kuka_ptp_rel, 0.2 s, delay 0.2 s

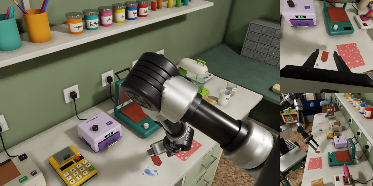R joints -74 60 -38 135 164 40 48, 421 241 76, 54 22 -81, 45 -89 6, 64. Torso joints 265. Camera -276 331 843, 83 -1 -56, 1 -100 2

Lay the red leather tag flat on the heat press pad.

PTP_REL {A1 -0.42, A2 0.32, A3 -0.34, A4 -0.01, A5 -0.24, A6 0.11, A7 0.65}
